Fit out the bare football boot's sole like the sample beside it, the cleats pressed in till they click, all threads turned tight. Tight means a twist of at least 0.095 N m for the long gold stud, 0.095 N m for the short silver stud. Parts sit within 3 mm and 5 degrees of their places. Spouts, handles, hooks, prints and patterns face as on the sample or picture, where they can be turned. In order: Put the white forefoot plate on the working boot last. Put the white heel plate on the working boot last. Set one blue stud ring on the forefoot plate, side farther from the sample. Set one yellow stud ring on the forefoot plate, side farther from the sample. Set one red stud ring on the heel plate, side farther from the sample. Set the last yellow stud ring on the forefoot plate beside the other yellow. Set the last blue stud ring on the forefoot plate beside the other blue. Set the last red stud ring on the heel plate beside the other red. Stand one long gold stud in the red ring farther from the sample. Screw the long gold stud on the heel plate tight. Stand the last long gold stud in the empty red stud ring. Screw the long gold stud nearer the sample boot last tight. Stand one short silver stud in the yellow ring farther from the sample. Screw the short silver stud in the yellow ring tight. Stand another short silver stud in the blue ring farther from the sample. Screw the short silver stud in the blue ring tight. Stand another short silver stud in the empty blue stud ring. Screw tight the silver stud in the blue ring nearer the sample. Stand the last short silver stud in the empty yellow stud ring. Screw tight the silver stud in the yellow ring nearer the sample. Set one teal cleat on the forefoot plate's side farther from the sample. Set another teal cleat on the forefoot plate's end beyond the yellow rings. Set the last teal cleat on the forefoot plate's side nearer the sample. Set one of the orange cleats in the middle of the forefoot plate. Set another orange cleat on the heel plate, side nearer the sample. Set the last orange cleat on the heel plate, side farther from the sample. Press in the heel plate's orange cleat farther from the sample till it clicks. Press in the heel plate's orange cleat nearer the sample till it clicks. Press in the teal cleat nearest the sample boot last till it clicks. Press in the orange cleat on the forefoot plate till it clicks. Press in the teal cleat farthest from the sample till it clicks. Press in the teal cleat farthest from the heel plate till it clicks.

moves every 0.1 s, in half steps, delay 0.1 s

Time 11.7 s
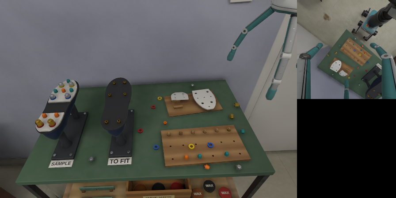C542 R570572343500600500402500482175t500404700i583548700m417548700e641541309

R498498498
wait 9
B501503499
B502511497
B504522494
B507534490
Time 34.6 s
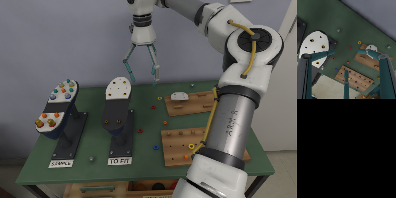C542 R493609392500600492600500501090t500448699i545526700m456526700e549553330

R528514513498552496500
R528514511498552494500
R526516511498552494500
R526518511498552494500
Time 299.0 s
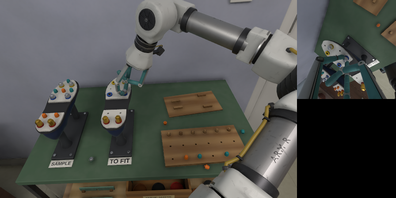C542 R474607371461591515512521403035t500486700i461478626m489508699e575561313

R498500498
hold
hold
R498496498
R498492498
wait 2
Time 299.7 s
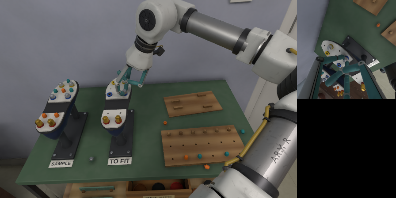C542 R474607371461591515512521403035t500486700i461478626m489508699e575561313

hold
Rt500497500i501500498m496502500
Rt500497499m497502499
Ri501500497m497501499
Rt500496499m497501500
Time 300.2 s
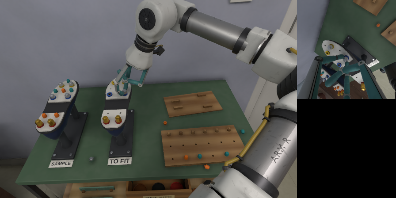C542 R474607371461591515512521403039t500484699i462478624m486510698e574561313

Rt500496500i500500499
Rm498500501
Rt500500501
hold
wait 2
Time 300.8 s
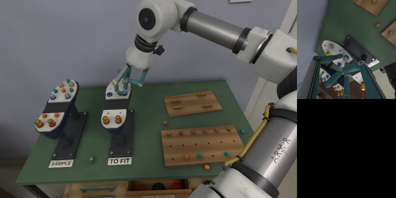C542 R474607371461591515512521403043t500480700i462478622m483510699e575561313

R498488498m499500500
R498480498
R498468498
R496464498
R496470498
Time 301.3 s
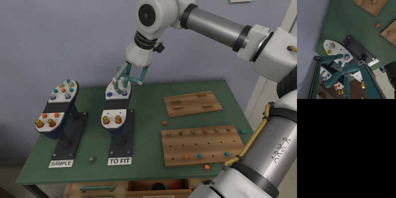C542 R474604371461591515512521403043t500480700i462478622m483510699e574560313

hold
R498492498
hold
hold
R498492498502496494500t500502499i531518563m502499500
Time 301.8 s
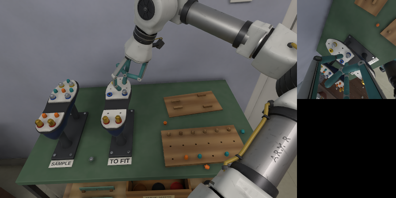C542 R473601371461591515512521403043t500480700i462478622m483510699e573559313

R496488498502490490500i546527572
R490486500503480482500t500501500i544526553
R486490504503472476500i528517519
R484496505501466472500
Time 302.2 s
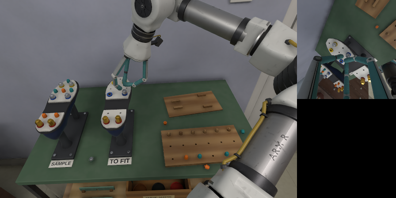C542 R473600371464592514517521404014t500482699i503502692m484509699e571557314

R486502504501464468500i506503504
R488504502499462468500e441472534
R488506502499462468500e441474532
R488506502497460470500e443478530
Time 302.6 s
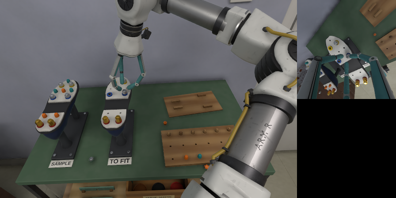C542 R472601372477597509538517409024t500482700i516509700m484509699e562553320

R490510502495460472500
R492510502495462472500
R492510500495466476500
R494514498497476482500
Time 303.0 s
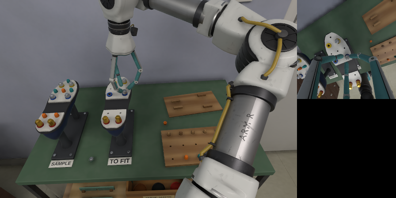C542 R472603372491600503559507420024t500482700i516509700m484509699e553549325

R496522498496484488500
R498518498
hold
R498502498
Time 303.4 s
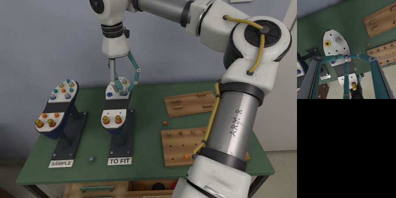C542 R472606372500600500568500427024t500482700i516509700m484509699e548549327

hold
hold
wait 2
R498496498500504500500t500505500i495497500m504498500
R498498498500506500500
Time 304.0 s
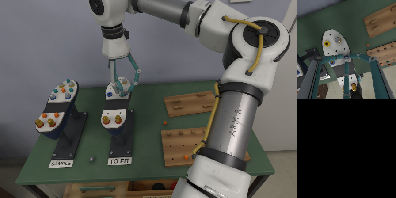C542 R472606372500600500568500427024t500482700i516509700m484509699e548549328

R498498498500508500500t500506500i495497500m504498500
R498498498500514500500t500505500i495497500m504497500
R498498498500536500500t500506500i499500500m499500500
R498498498500566500500t500508497i489494495m509494496
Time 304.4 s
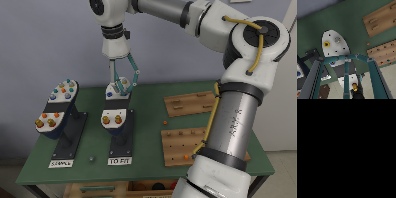C542 R472606372500600500565500424013t500488700i511506700m488507700e548549328

R498498498500596500500t500515493i479488490m520488491e498482490
R498498496500616500500t500521490i472483485m528483486
R496496496500626498500i472484486m527484487
R496496496500630498500
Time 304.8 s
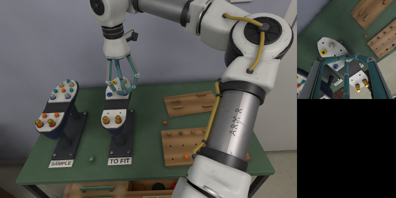C542 R472606372500600500527500404010t500490699i510505699m489507699e548546326

R496496498500632500500e492474486
R496496498500634500500i472485486
R496496498500634500500
R496496498500634500500
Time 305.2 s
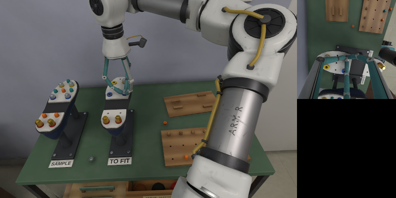C542 R472607372500600500457500410010t500490699i510505699m490507699e547542324

R496496498500632500500e491470482
R496496498502632500500e496482488
R496496500502624500500i471487486m524483488e496492496
R496496500500612500500
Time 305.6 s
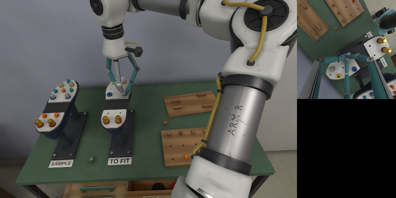C542 R472606372500600499408500461010t500490699i511504699m490507699e545537321

R496496500500578500500
R496496500500544500500
hold
Ri470488486
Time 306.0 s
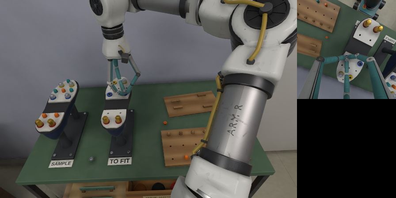C542 R472607372500600499401500510010t500490699i510504699m490507699e545536320

hold
hold
R498498498500500500500
hold
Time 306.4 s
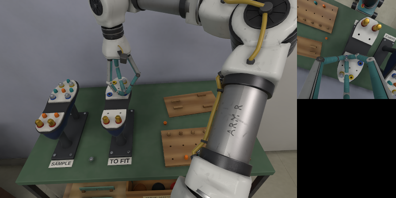C542 R472607372500600499401500513010t500490699i510505699m490507699e545536320

hold
hold
R498498498500500500500
hold
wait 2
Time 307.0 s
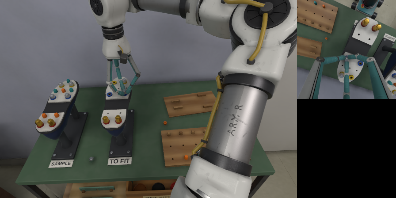C542 R472607371500600499401500513010t500490699i510505699m489507699e545536320

R496496500502496500500t500514495i479491491m518488492
R496494502502492500500t500504499i494497498m505497498
R496494502502490500500t500499500i501500500m499500500
R496496502500490500500t500499500i501501500m499501500
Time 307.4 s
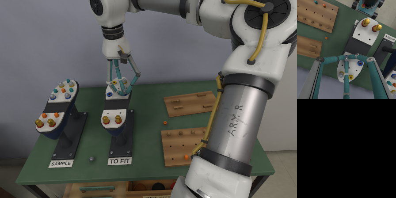C542 R472606372500600499401500511012t500488699i511505700m489507699e545536320

R496496500500490498500t500499500i501501500m498501500
R498496500500484498500t500499499i501502499m498502500
R498498498502458498500t500497499i502503499m497502500
R498498498500426500500t500497499i502502500m499501500
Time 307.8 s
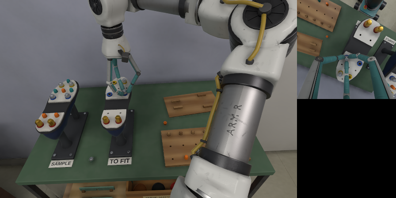C542 R472606372500600499400500504017t500486699i513507699m487508699e545537320

R498498498500394500500t500498500i502501500m499500500
R498498498500372500500m499500500e507534522
R498498498500358500500t500499501i501501500
R498498496500352500500t500499501
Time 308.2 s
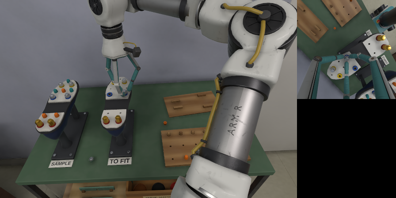C542 R472606372500600500413500450022t500483699i515509699m485509699e546540323

R498498498500350500500e509536520
R500498498500350500500t500499500
R498498498500350500500
R498498498500350500500e505530516
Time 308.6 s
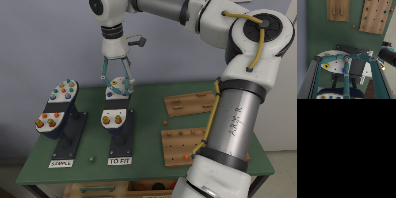C542 R472606372500600500478500403024t500482699i516509699m485509699e547545326

R498498498500352500500
R498498498502352500500
R498496496502350500500
R498498498500350500500e504528514
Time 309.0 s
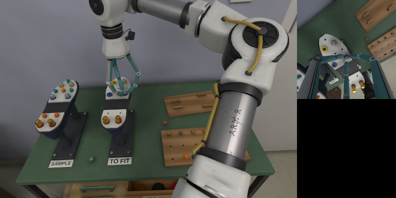C542 R472606372500600500556500417024t500481699i516509699m485509699e548550328

R498498498500350500500
R498498498500350500500
R498496498500350500500
R498498498500350500500
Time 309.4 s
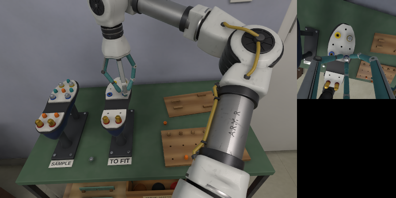C542 R472606372500600500599500485024t500481699i516509699m485509699e548554330

R498498498500350500500e502528512
R498498498500350500500e504506500
R498498498500350500500
R498496498500352500500e500504502
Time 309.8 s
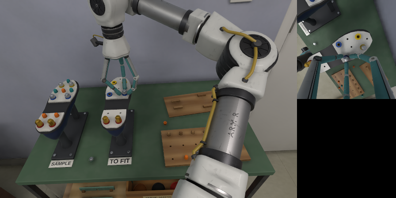C542 R472606372500600500578500562024t500481699i516509699m485509699e548557332

R498496498500352500500e500500500
R498498498500352500500e500496498
R498498498502360500500
R498498498502374500500
